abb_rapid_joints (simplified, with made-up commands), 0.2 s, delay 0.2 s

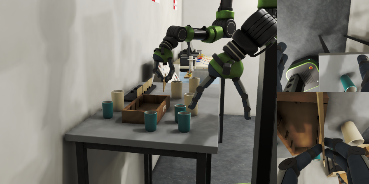R joints -31 -1 95 -6 -46 -123, 481 80 139, 5 55 -83, -98 18 6, 0, tips 0 -8 145, 12 8 146, -12 8 146. L joints 57 13 81 45 -83 94, 426 589 137, 13 5 -99, 89 -44 10, 126, tips 0 75 145, 12 -74 147, -12 -74 147. Torso joints 832. Base. Camera 720 1331 355, -9 -97 -21, -99 10 -2
T_ROB_R: MoveAbsJ [-30.6,-1.5,94.8,-6.3,-46.5,-123.0], v10, fine, tool0;
T_ROB_R: g_MoveTo 0.0;
T_ROB_R: Set_thumb [0.0,-8.0,144.6];
T_ROB_R: Set_index [11.5,7.9,146.5];
T_ROB_R: Set_middle [-11.5,7.8,146.4];
T_ROB_L: MoveAbsJ [57.0,12.5,81.4,44.9,-83.4,93.9], v10, fine, tool0;
T_ROB_L: g_MoveTo 126.1;
T_ROB_L: Set_thumb [0.0,75.2,145.4];
T_ROB_L: Set_index [11.5,-74.1,146.5];
T_ROB_L: Set_middle [-11.5,-74.1,146.5];
Set_torso [831.7];
Set_base [0.0,0.0,0.0];

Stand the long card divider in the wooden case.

T_ROB_R: MoveAbsJ [-30.6,-1.6,95.0,-6.2,-46.5,-123.1], v200, fine, tool0;
T_ROB_R: Set_thumb [0.0,-1.1,141.9];
T_ROB_R: Set_index [11.5,1.9,144.2];
T_ROB_R: Set_middle [-11.5,1.9,144.2];
T_ROB_L: MoveAbsJ [57.0,12.4,81.7,44.9,-83.5,94.0], v300, fine, tool0;
Set_base [41.0,97.3,-4.7];
